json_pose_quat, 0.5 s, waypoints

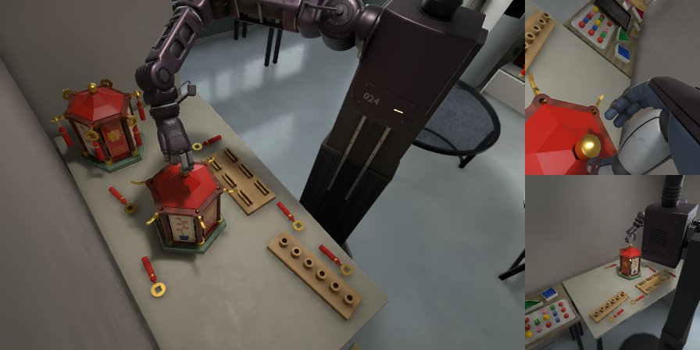R 395 -350 315, 0 0 -100, 48 88 0, 42, tips 12 12 104, 19 67 105, 5 67 105, -9 34 54, -18 33 49. Base. Camera 740 18 910, -57 -25 -78, -54 84 12
{"arm": {"position": [0.395, -0.350, 0.315], "rotation": [0.002, 0.250, 0.968, -0.001], "gripper": 0.042, "thumb": [0.012, 0.012, 0.104], "index": [0.019, 0.067, 0.105], "middle": [0.005, 0.067, 0.105], "ring": [-0.009, 0.034, 0.054], "little": [-0.018, 0.033, 0.049]}, "base": [0.000, 0.000, 0.000]}

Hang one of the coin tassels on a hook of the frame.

{"arm": {"gripper": 0.052, "thumb": [0.012, -0.005, 0.104], "index": [0.015, 0.084, 0.105], "middle": [0.005, 0.041, 0.081], "little": [-0.018, 0.033, 0.050]}}
